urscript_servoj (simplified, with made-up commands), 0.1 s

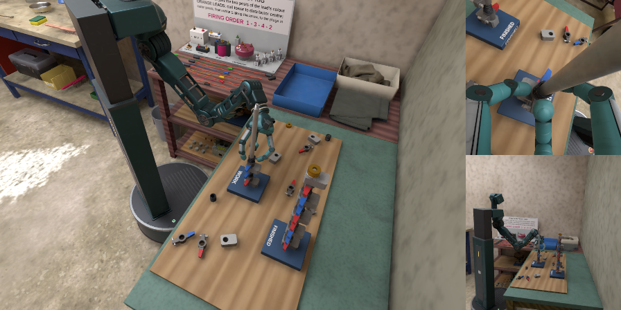R joints 64 39 103 -30 -88 148, 171 -536 164, -57 -38 -73, -48 87 -8, 38, tips 0 -29 145, 28 16 152, 19 -11 99. Torso joints 546. Base. Camera -241 -1007 842, 39 56 -73, 83 -56 2
servoj([1.1150, 0.6861, 1.8039, -0.5162, -1.5388, 2.5855])
rq_move(189)
set_thumb([0.000, -0.029, 0.145])
set_index([0.028, 0.016, 0.152])
set_middle([0.019, -0.011, 0.099])
set_torso([0.546])
set_base([0.000, 0.000, 0.0000])

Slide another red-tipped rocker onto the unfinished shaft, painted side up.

servoj([1.1091, 0.6813, 1.8200, -0.5174, -1.5491, 2.5807])
rq_move(187)
set_thumb([0.000, -0.030, 0.146])
set_index([0.030, 0.017, 0.153])
set_middle([0.019, -0.010, 0.099])
set_base([0.000, 0.000, -0.0002])
